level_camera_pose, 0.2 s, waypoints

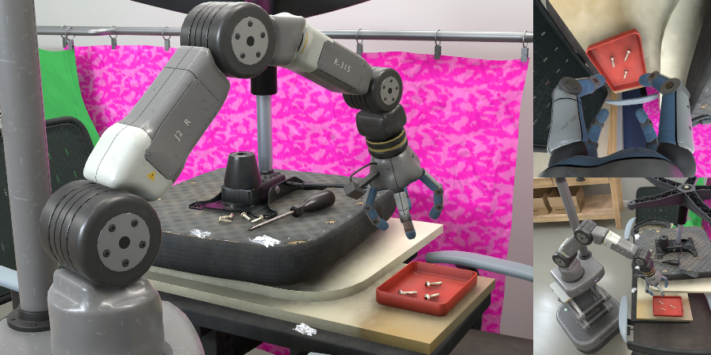R 213 371 1209, 28 93 24, 8 -28 96, 64, tips 0 -39 123, 39 0 123, 0 39 123, -39 0 123. Camera 533, -1 24 97, 100 2 0
R553593552528593524508472596064t500500500i500500500m500500500r500500500

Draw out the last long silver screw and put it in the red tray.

R553592552528593524508473596065i501500500r499500500
